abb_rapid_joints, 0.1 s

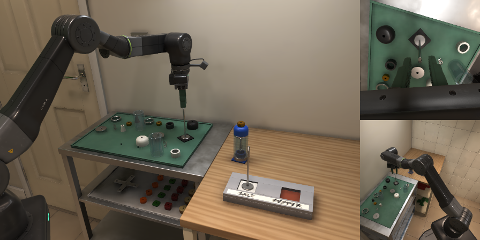R joints -28 59 38 0 83 53, 707 263 166, 0 -1 -100, -44 -90 1, 28. Torso joints 475. Base. Camera 312 -745 603, 32 85 -43, 92 -38 -7
MoveAbsJ [-27.6,58.7,37.9,-0.3,83.4,53.4], vmax, fine, tool0;
g_MoveTo 28.3;
Set_torso [474.8];
Set_base [0.0,0.0,0.0];

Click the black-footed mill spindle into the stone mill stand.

MoveAbsJ [-27.6,59.7,40.1,-0.3,80.1,53.5], vmax, fine, tool0;
